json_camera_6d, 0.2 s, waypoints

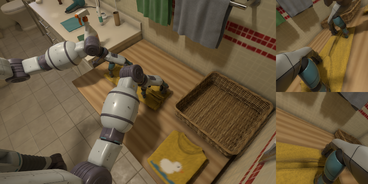R 88 4 931, 7 61 79, 94 -32 16, 86, tips 22 4 153, 29 111 155, 5 110 155. L -108 -118 1039, 9 61 79, -98 19 -4, 97, tips 21 1 153, 30 -116 155, 6 -117 154. Base. Camera 771, -7 -60 -79
{"right": {"position": [0.088, 0.004, 0.931], "rotation": [-0.347, -0.728, 0.591, 0.935, -0.317, 0.158], "gripper": 0.086, "thumb": [0.022, 0.004, 0.153], "index": [0.029, 0.111, 0.155], "middle": [0.005, 0.110, 0.155]}, "left": {"position": [-0.108, -0.118, 1.039], "rotation": [0.174, 0.770, -0.614, -0.981, 0.191, -0.038], "gripper": 0.097, "thumb": [0.021, 0.001, 0.153], "index": [0.030, -0.116, 0.155], "middle": [0.006, -0.117, 0.154]}, "base": [0.000, 0.000, 0.000]}

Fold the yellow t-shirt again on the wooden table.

{"right": {"position": [0.088, 0.006, 0.933], "rotation": [-0.355, -0.731, 0.583, 0.932, -0.323, 0.162], "gripper": 0.106, "thumb": [0.022, -0.007, 0.153], "index": [0.030, 0.122, 0.155], "middle": [0.005, 0.123, 0.155]}, "left": {"position": [-0.110, -0.115, 1.041], "rotation": [0.173, 0.769, -0.616, -0.982, 0.186, -0.043], "gripper": 0.097, "thumb": [0.021, 0.001, 0.154], "index": [0.030, -0.116, 0.155], "middle": [0.006, -0.117, 0.155]}, "base": [0.000, 0.000, 0.000]}
